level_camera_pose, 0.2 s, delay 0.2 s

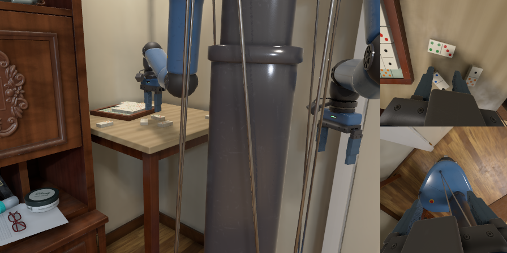R 415 280 771, 0 100 0, 36 0 -93, 94. L -146 241 1162, -1 100 1, 79 1 -61, 41. Base. Camera 1078, 1 26 96, 100 -2 0
R604570443500600500536500407094 L463560540499600501579501439041 B500500500

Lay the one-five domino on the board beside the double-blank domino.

L476563526500600500576501435041
